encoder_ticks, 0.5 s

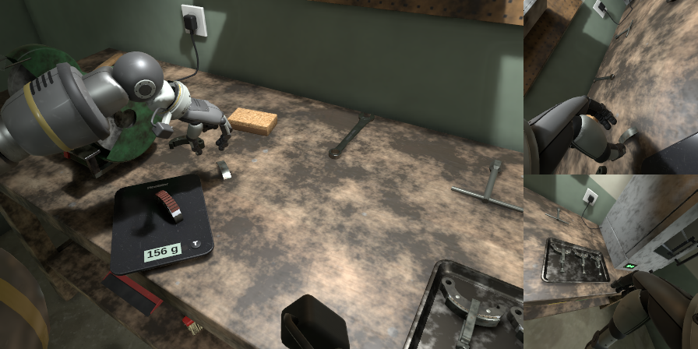R joints 136 18 -89 125 -105 96 -74, 519 47 215, 0 0 -100, 100 0 0, 81, tips 13 -10 103, 18 89 104, 3 90 105, -11 90 102, -24 88 86. L joints -38 54 76 111 68 -65 -3, 395 635 92, -6 20 -98, -97 -25 0, 30, tips 13 -18 105, 19 -61 105, 5 -61 105, -8 -34 55, -18 -33 50. Torso joints 161. Camera 400 34 497, 12 77 -63, 98 -19 -5
3594,2249,1038,3470,851,3139,1210,81,13,-10,103,18,89,104,3,90,105,-11,90,102,-24,88,86,1612,2658,2910,3306,2820,1309,2011,30,13,-18,105,19,-61,105,5,-61,105,-8,-34,55,-18,-33,50,161

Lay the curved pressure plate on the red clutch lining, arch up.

3593,2249,1037,3469,850,3138,1210,81,13,-10,103,18,89,104,3,90,105,-11,90,102,-24,88,86,1620,2705,2801,3204,2831,1444,1905,30,13,-18,105,19,-61,105,5,-61,105,-8,-34,55,-17,-33,50,162
